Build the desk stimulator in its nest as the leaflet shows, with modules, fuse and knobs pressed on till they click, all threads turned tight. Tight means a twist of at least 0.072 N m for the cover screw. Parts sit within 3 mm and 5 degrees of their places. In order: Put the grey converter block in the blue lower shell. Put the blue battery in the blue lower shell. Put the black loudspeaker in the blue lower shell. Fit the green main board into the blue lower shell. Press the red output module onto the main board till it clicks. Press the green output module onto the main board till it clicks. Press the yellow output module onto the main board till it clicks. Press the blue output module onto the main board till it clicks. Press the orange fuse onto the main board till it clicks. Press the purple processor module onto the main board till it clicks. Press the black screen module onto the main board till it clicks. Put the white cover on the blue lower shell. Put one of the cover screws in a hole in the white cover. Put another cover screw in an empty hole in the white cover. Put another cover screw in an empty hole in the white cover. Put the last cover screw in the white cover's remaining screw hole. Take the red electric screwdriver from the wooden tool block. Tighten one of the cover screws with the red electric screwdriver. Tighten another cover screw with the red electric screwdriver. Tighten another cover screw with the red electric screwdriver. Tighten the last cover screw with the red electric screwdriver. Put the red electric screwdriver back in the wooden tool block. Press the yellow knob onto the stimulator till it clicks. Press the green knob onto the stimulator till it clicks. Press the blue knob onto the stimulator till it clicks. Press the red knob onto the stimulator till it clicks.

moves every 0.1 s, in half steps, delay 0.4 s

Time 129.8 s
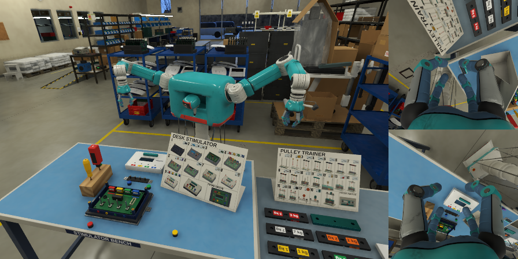C527 R389619580500600501591500459061t500463623i537500623m500537623r463500623e376573650 L626620498500600500515500401033t500523623i523500623m500477623r477500623e635562569

B497530580
B497533578
B498536575
B498537576
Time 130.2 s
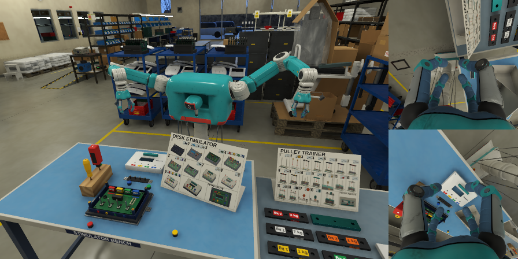C527 R398619550500600501598500482061t500463623i537500623m500537623r463500623e369573615 L648620527500600500538500408033t500523623i523500623m500477623r477500623e640562598

B498537578
R496498504 L498494506 B499539582
B502542581
B504543578
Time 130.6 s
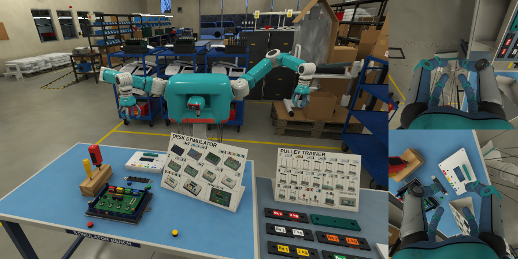C527 R414619523500600501600500506061t500463623i537500623m500537623r463500623e369573579 L662620561500600499560500420033t500523623i523500623m500477623r477500623e637562628

B506542567
B506542552
L492494500 B507544540
R498498502 L500500496 B506546536
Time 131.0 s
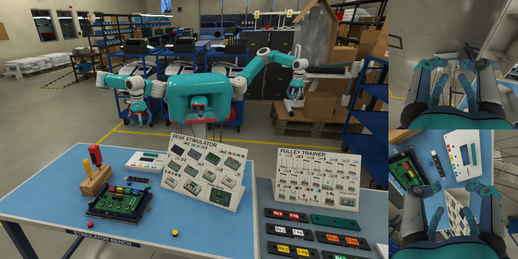C527 R434619503500600500596500529061t500463623i537500623m500537623r463500623e379573547 L667619598500600499576499436033t500523623i523500623m500477623r477500623e627562657

B504546533
B503547529
B503547532
B503549526
